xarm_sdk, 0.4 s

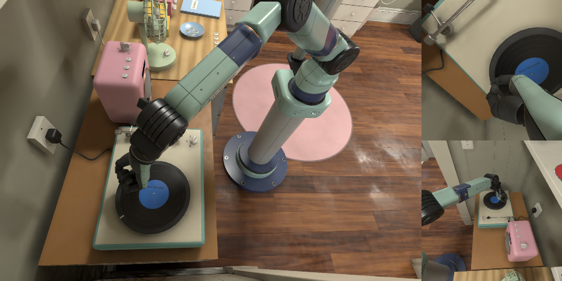R 460 -694 143, 28 -89 -37, -1 38 -92, 0, tips 33 78 94, 29 109 122, 5 40 64, -10 37 59, -22 37 55. Camera 648 -505 671, -49 11 -86, 3 99 11
arm.set_servo_cartesian([459.7, -694.1, 142.9, -111.7, 5.5, -164.4])
arm.set_gripper_position(0)
arm.move_thumb(33.2, 78.1, 94.4)
arm.move_index(28.6, 109.5, 121.9)
arm.move_middle(5.3, 40.4, 63.9)
arm.move_ring(-9.8, 37.3, 59.2)
arm.move_little(-22.2, 37.1, 54.7)

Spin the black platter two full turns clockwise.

arm.set_servo_cartesian([401.7, -607.0, 141.0, -112.0, 5.4, -164.5])
arm.move_thumb(32.4, 77.8, 94.3)
arm.move_index(30.1, 117.0, 117.9)
arm.move_middle(5.3, 40.6, 64.4)
arm.move_ring(-9.9, 37.4, 59.1)
arm.move_little(-22.0, 37.1, 54.7)
